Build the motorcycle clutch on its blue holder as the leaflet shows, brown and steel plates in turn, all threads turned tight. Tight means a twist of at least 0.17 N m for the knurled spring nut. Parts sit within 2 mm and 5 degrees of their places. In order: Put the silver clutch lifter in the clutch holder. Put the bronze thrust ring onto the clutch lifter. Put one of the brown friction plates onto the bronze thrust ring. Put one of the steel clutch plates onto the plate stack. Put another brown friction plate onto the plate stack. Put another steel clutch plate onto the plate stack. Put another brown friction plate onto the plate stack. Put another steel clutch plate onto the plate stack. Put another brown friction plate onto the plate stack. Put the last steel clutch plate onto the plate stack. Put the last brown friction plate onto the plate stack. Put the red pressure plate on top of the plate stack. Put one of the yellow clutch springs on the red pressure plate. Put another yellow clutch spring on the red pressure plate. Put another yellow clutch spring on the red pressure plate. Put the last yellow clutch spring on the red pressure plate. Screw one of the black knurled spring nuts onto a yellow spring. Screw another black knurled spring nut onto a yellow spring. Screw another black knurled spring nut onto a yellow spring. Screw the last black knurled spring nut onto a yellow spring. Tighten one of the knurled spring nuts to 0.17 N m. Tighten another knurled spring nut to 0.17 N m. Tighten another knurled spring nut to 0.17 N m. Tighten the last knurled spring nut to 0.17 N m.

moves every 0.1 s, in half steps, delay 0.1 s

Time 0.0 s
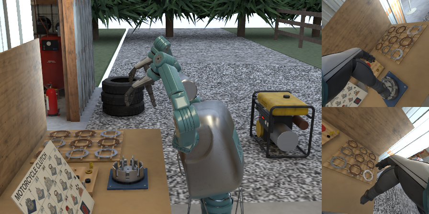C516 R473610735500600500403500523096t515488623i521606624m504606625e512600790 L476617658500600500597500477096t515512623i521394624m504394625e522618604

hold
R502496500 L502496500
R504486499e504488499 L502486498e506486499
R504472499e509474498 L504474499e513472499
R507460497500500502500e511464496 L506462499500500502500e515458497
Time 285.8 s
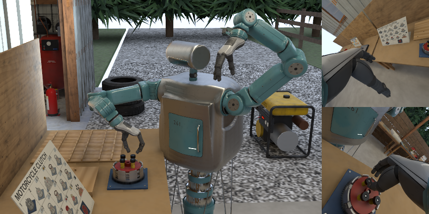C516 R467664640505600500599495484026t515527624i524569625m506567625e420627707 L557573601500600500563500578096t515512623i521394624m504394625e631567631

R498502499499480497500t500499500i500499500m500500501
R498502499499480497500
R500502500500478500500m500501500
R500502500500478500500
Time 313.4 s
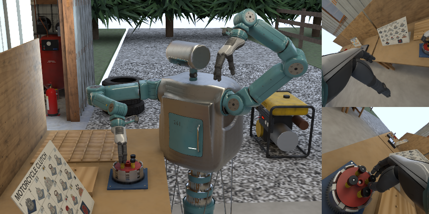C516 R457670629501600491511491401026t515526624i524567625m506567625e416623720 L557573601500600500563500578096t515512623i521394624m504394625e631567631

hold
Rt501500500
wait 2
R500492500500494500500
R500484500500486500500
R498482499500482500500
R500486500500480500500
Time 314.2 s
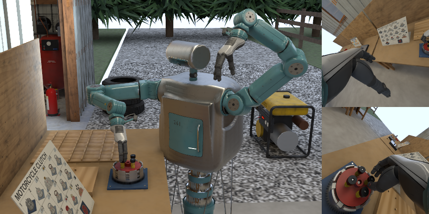C516 R457668629501600492518491402026t515526624i524567625m506567625e416623720 L557573601500600500563500578096t515512623i521394624m504394625e631567631

R500492500500476500500e500488500
R500496500500470500500
R498498499500466500500
R500500500501464498500
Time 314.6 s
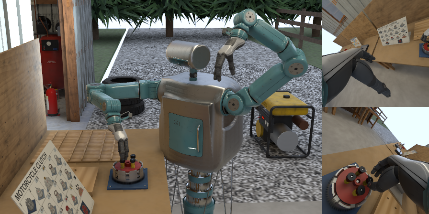C516 R457666629503600492536492407026t515526624i524567625m506567625e416621720 L557573601500600500563500578096t515512623i521394624m504394625e631567631

R500500500500462500500
R498500499500462500500
R498500499500462500500
R500500500500464500500
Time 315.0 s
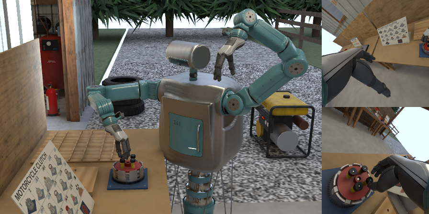C516 R457666629505600494560492420026t515526624i524567625m506567625e416623718 L557573601500600500563500578096t515512623i521394624m504394625e631567631

R500500500500468500500
R500502500500472500500
R500506500500478500500
R500514500500484500500
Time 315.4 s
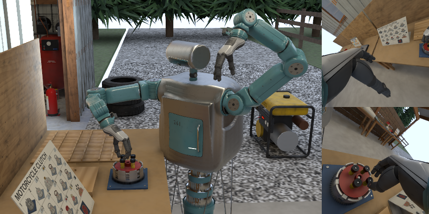C516 R457666629507600495576491436026t515526624i524567625m506567625e418625714 L557573601500600500563500578096t515512623i521394624m504394625e631567631

R500518500500488500500
R500518500500492500500
hold
R500504500
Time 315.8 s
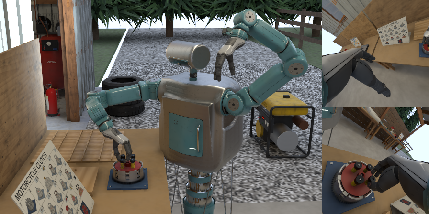C516 R457670629508600495581491442026t515526624i524567625m506567625e418628712 L557573601500600500563500578096t515512623i521394624m504394625e631567631

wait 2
Rt500504500i500495500m500495500
hold
Rt500504500i500495500m500495500
Rt500499500i500495500m500495500
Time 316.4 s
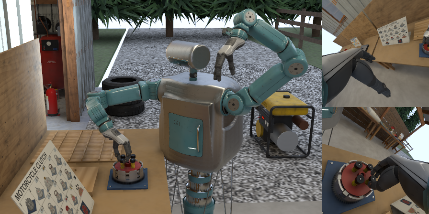C516 R457670629508600495581491442020t515529624i524563625m506563625e418628712 L557573601500600500563500578096t515512623i521394624m504394625e631567631

Ri500495500m501500500
Ri500494500m500501500
Rt500507499i499497499m500497499
Rt501516496i498494497m499492497
Rt501515496
Rt501516495i498492497m499492497
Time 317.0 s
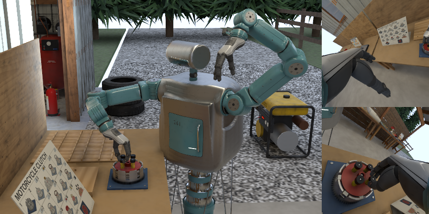C516 R457670629508600495581491442015t515530624i524559625m506561625e418628712 L557573601500600500563500578096t515512623i521394624m504394625e631567631

Rt501518494i498491497m500490496
Rt501519493i498490496
hold
Rt501520493i499489496m499489495
R498498499499506502500t502523492i498488496m499487494e498490503
R498498499500520500500t502526490i498487495m499486493e495486516
R500500500500532500500t502527489m499485493
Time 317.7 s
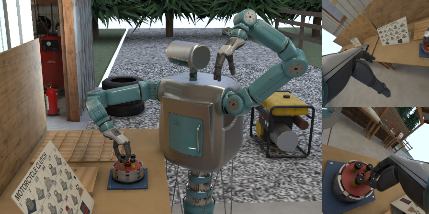C516 R457670629507600495579492439014t516531624i524558625m507561625e418627713 L557573601500600500563500578096t515512623i521394624m504394625e631567631

R498500499500538500500
R498500499500538500500t503524491i497490496m498486494
R498500499500538500500t504520494i497492497m498488495
R498500499500538500500t505523492i497491496m499487494
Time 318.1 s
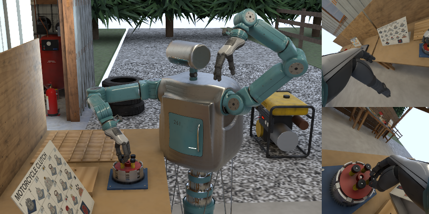C516 R457670629506600494561492421013t512531623i524558625m506561625e417625717 L557573601500600500563500578096t515512623i521394624m504394625e631567631

R497500498499538502500t507526490i497489495m499485493
R497500498500536500500t508527489i497488495
R497498498500536500500t509527489m499484492e498484503
R497498498500538500500t510527489
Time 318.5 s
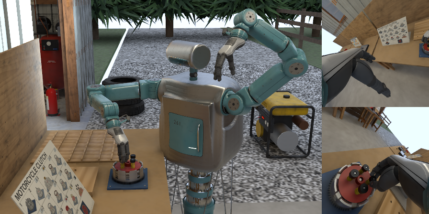C516 R457670629504600493538492408013t510532623i524558624m505562625e416623720 L558573601500600500563500578096t515512623i521394624m504394625e631567631

R497500498499538502500
R497498498499530502500
R496498499500516500500t512527489
hold
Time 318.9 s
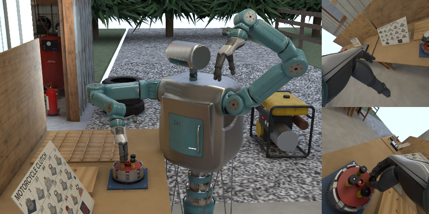C516 R457670629502600492517492402013t510532623i524557624m507562625e416621720 L557573601500600500563500578096t515512623i521394624m504394625e631567631

hold
hold
R500500500500500500500
Rt514527489
hold
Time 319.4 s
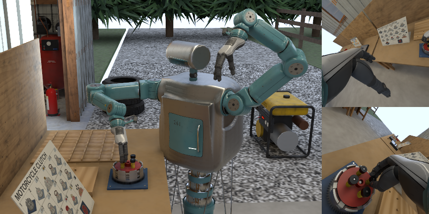C516 R457670629502600492517492402013t510532623i524558624m507562625e416621720 L557573601500600500563500578096t515512623i521394624m504394625e631567631

hold
Rt509517494i498493497m499489495
Rt501503499i500499499m500498499
Rt500499500i500501500m500501500
Rt500499500i500502500m500501500
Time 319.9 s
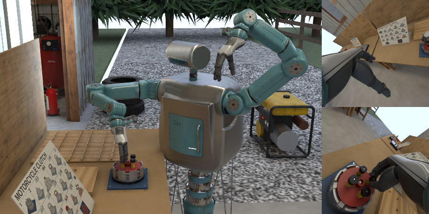C516 R457670629502600492517492402014t510531623i524558624m507562625e416621720 L557573601500600500563500578096t515512623i521394624m504394625e631567631

Rt501499500i500502500m500502500
Rt501498500i500502500m500502500
Rt502496500i500506500m500504499
Rt504496501i500507501
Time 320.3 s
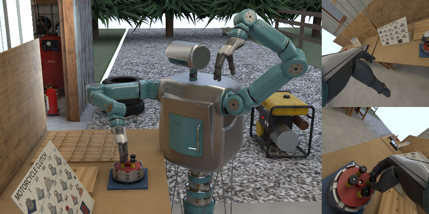C516 R457670629502600492516492402020t510528623i524561625m507565626e416621720 L557573601500600500563500578096t515512623i521394624m504394625e631567631

Rt504498501m499502500
Rt503500501i500502501
hold
Rt502501500
hold
Rt501500500
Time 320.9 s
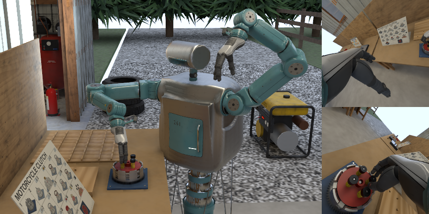C516 R457670629502600492516492402026t515527624i524567626m506568625e416621720 L557573601500600500563500578096t515512623i521394624m504394625e631567631

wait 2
R498492499500494500500
R496482499500488500500
R496480499500484500500
R498486499500482500500
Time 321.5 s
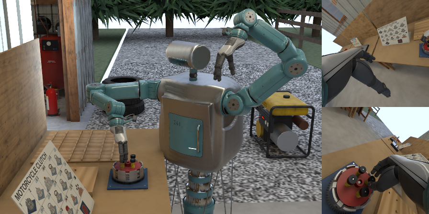C516 R457668629502600492520492402026t515527624i524567626m506568625e416620720 L557573601500600500563500578096t515512623i521394624m504394625e631567631

R500492500500476500500
R500496500500470500500
R500500500500466500500
R500500500500464500500
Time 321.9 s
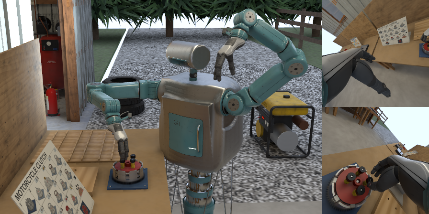C516 R457666629504600492537492407026t515527624i524567626m506568625e416620720 L557573601500600500563500578096t515512623i521394624m504394625e631567631

R500500500500462500500
R498500499500462500500
R498500499499462502500e505506482
R500502500499464502500
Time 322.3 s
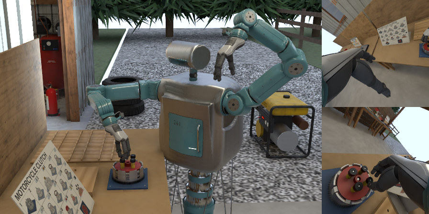C516 R457666629506600494560492421026t515527624i524567626m506568625e416622718 L557573601500600500563500578096t515512623i521394624m504394625e631567631

R500500500500468500500
R500500500500472500500
R500506500500478500500
R500514500500484500500
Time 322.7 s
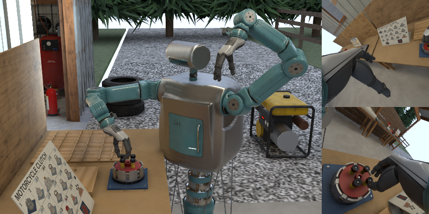C516 R457666629507600494577491437026t515527624i524567626m506568625e418624713 L557573601500600500563500578096t515512623i521394624m504394625e631567631

R500518500502488501500
R500518500502492501500
R500512500500496500500
hold
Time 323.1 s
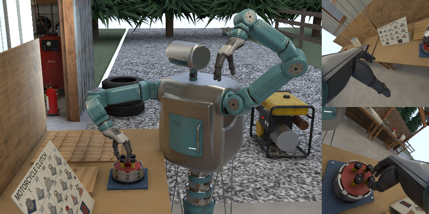C516 R457670629507600496583492445026t515527624i524567626m506568625e419626711 L557573601500600500563500578096t515512623i521394624m504394625e631567631

hold
hold
Rt500505500i500494500m500495500
hold
Rt500505500i500493500m500495500
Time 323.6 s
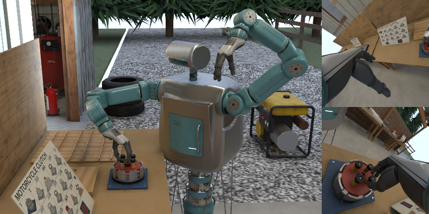C516 R457670629507600495583491446024t515527624i524566626m506567625e419627711 L557573601500600500563500578096t515512623i521394624m504394625e631567631

Rt500499500i500493500m500495500
Ri500498500m500495500
Rt500507498i499496498m500498498
Rt502520494i498491496m500494496
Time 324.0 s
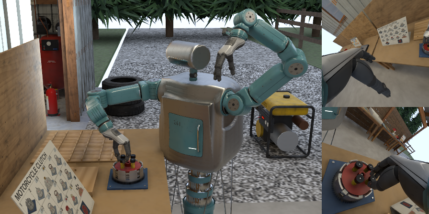C516 R457670629507600495583491446018t515528625i525560627m506561626e419627711 L557573601500600500563500578096t515512623i521394624m504394625e631567631

Rt503529489i497487494m499490494
Ri497486495m499489495
hold
Rt503526490m500489495
Rt503527489i497485494m500488495
R501498498500508500500
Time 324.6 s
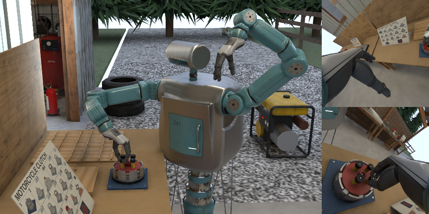C516 R457670629507600496583492445013t515532624i524560626m506561624e419627711 L557573601500600500563500578096t515512623i521394624m504394625e631567631

R501498498500522500500
R500500500500532500500t503529488i497484494
R500500500500536500500m499487494e491482525
R501500498500536500500t505529488
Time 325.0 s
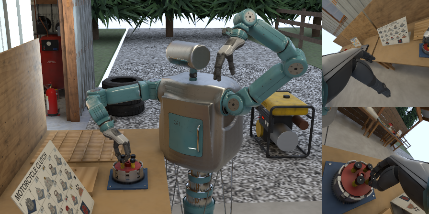C516 R457670629506600495575492435013t513532624i524559625m506561625e418626714 L557573601500600500563500578096t515512623i521394624m504394625e631567631

R499500497500538500500t507529488
R498500499500538500500
R497500498499538502500t510530488i497487495
R499500497499538502500
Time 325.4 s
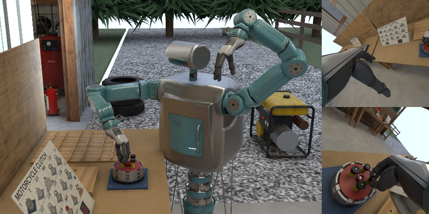C516 R457670629505600494556492417012t510532623i525557625m505561625e416622718 L557573601500600500563500578096t515512623i521394624m504394625e631567631

R498498499500538500500
R497498498498532499500t514529488m500486493
R498500496500524500500
R495500497500516500500
